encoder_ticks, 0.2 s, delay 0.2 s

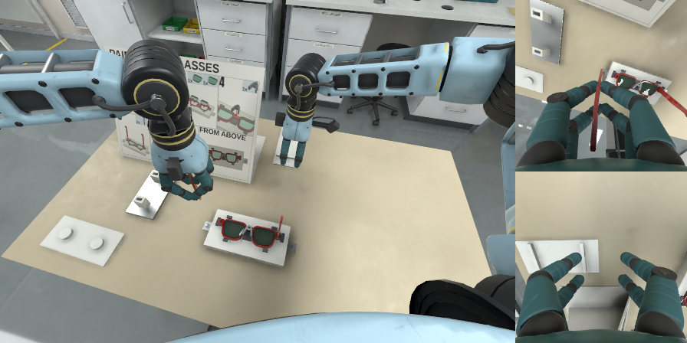R joints 108 37 -119 96 -77 71 76, 496 -169 76, 0 0 -100, -92 40 0, 52, tips 19 -34 131, 19 34 131, -19 34 131, -19 -34 131. L joints 112 33 -100 118 -73 87 -14, 367 76 169, -2 6 -100, -12 -99 -5, 0, tips 19 4 130, 19 -10 131, -19 -4 130, -19 6 130. Torso joints 724. Base. Camera 126 -12 534, 57 -9 -81, -16 -99 0
3274,2472,693,3137,1169,2857,2915,52,19,-34,131,19,34,131,-19,34,131,-19,-34,131,3318,2421,908,3388,1221,3033,1885,0,19,4,130,19,-10,131,-19,-4,130,-19,6,130,724,0,0,2048

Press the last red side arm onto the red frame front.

3274,2472,693,3137,1169,2857,2915,52,19,-34,131,19,34,131,-19,33,131,-19,-33,131,3280,2343,911,3435,1181,3004,1814,0,19,-15,119,19,21,111,-19,23,111,-19,-21,111,724,0,0,2048
